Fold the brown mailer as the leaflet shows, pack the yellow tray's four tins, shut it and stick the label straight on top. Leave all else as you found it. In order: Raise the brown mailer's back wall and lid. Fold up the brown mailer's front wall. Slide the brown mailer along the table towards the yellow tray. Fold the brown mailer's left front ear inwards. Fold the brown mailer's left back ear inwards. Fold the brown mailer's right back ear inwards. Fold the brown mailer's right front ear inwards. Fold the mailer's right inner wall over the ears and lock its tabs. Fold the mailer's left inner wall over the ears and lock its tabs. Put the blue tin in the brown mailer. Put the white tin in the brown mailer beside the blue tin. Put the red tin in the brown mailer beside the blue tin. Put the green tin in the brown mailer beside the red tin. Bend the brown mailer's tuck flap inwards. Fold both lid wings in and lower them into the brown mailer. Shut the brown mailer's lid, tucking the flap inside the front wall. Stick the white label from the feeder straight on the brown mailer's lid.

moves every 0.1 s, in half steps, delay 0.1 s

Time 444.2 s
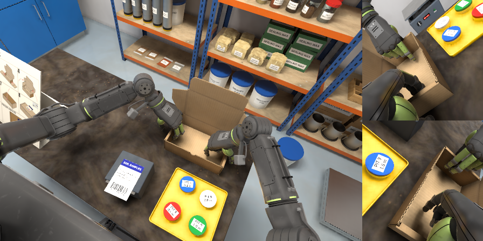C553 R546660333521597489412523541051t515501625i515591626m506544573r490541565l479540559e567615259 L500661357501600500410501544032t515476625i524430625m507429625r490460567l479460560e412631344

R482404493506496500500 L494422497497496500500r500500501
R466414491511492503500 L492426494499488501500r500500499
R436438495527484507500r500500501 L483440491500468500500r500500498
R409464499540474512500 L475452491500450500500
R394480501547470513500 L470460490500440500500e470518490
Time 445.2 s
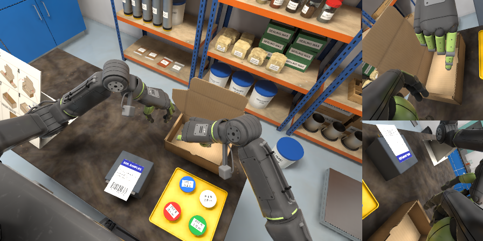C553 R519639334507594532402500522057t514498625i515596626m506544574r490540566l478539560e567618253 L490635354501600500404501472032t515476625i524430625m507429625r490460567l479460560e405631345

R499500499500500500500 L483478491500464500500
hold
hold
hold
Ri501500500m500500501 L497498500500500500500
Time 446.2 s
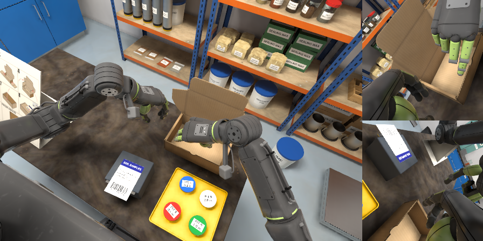C553 R519639334507594532403500522078t515491624i521604625m504564616r490540566l478539560e567618253 L487632353501600500412501452032t515476625i524430625m507429625r490460567l479460560e406632344

Rm501527502
Rm500513499
hold
Rm500504500 L499498499 B496498500
B486491501
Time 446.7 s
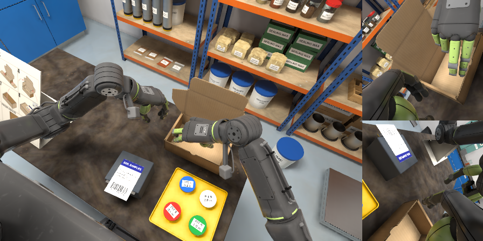C553 R519639334507594532403500522096t515488623i523604625m506606625r490540566l478539560e567618252 L487632353501600499412501452032t515476625i524430625m507429625r490460567l479460560e406632344

B473482503
B463475504
B459473504
B463476503
B474483502
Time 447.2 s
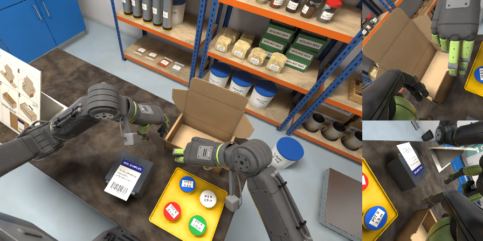C553 R521639311507594533402500521096t515488623i523604625m506606625r490540566l478539560e570618232 L489631329501600500413501451032t515476625i524430625m507429625r490460567l479460560e408632322

B489493501
hold
hold
hold
hold
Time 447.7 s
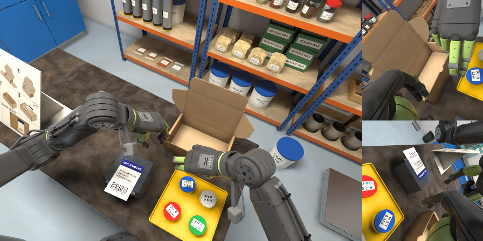C553 R521640312507595532402500521096t515488623i523604625m506606625r490540566l478539560e570618230 L488633330501600499413501450032t515476625i524430625m507429625r490460567l479460560e407632318

hold
hold
hold
hold
hold
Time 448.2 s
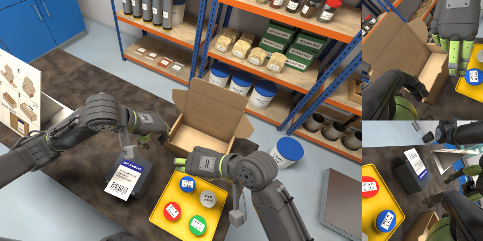C553 R521639310507594532402500521096t515488623i523604625m506606625r490540566l478539560e570618229 L489632328501600500413501450032t515476625i524430625m507429625r490460567l479460560e408632318

R490534496500486500500t500509501i500494500m500494500
R482568490500472500500i500488500m500488500
R478584491500466500500t500508501i500488500m500487500
R480576494503468500500t500506500i500496500m500495500
R487548495501480499500t500502500i500499500
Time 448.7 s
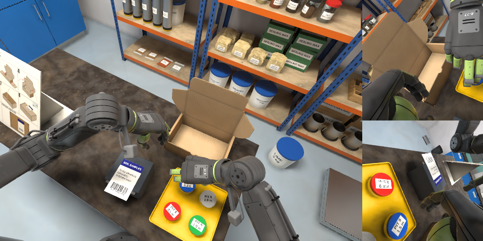C553 R517655309499594534400499499081t515498624i523592625m506594625r490540566l478539560e566624229 L489632328501600500413501450032t515476625i524430625m507429625r490460567l479460560e408632318

R494516497500494500500t500508501i500496500m500497500r500500499l501501499
Rt500502500i500499500m500499500r500499500l501500500
Rt500509500i500497500m500496500r500500499l500500499
Rt500499499i500502500m500499500r500500501l500500501
hold
R499506499t500496500
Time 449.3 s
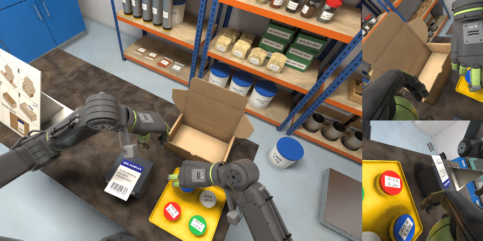C553 R517658309498594533400499496073t515503624i523591625m506592625r490540566l479539560e566624229 L489632328501600500413501450032t515476625i524430625m507429625r490460567l479460560e408632318

R499522499
R499532499l500500499
R500532500
R499528501r500500499
R497528500
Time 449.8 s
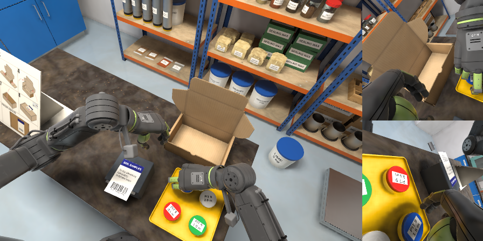C553 R517664309498594533400499496075t515502624i523592625m506592625r490540567l478539559e564626228 L489632328501600500413501450032t515476625i524430625m507429625r490460567l479460560e408632318

R497520497
hold
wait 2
Rt500512500i500487500m500488500
hold
Rt500511500i500488500m500488500
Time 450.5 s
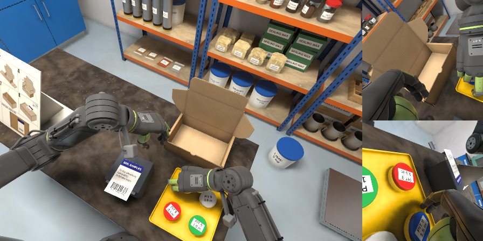C553 R517668309498594533400499496072t515503624i523590625m506590625r490540566l478539559e563628227 L489632328501600500413501450032t515476625i524430625m507429625r490460567l479460560e408632318

Rt500510500i500488500m500488500
Rt500510500i500488500m500488500
Rt500501500i500499500m500499500
Rt501512498i500498499m500499498r500500498l501500499
Rt501521496i499495498m500496497r500500497l501500497
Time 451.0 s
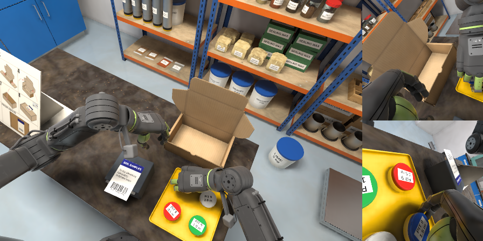C553 R517668309498594533400499496050t515511625i524576626m506576626r490540566l478539559e563628227 L489632328501600500413501450032t515476625i524430625m507429625r490460567l479460560e408632318

Rt501523496i499491498m500492497
Rt501522496i499487498m500487497r500500497
R497484500t501520497i499486498r500500497l501500498
R499456501l501501498
R501430513r500500497l500501498
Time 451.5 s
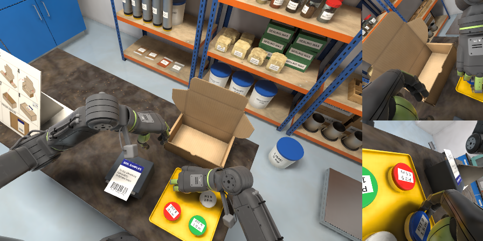C553 R517667309498594533400499496047t515515624i524577625m506577625r490540562l479539556e564628227 L489632328501600500413501450032t515476625i524430625m507429625r490460567l479460560e408632318

R499412528t502522496i498489498m500490498l500500498
R500414547500504500500r500501497l500500498
R501426565500512500500
R501446585500526500500
R502466603500540500500r499501498l500501499
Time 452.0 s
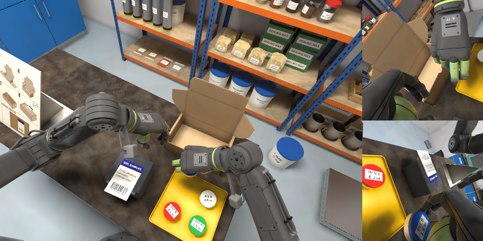C553 R518648319499594534400499500047t515514624i524576625m506576625r490541558l479540553e564621239 L489632328501600500413501450032t515476625i524430625m507429625r490460567l479460560e408632318

R503484613500550500500
R503494613501552499500
R506510599501544499500
R510536577501526499500r500502499l500501499
R513560554501512499500
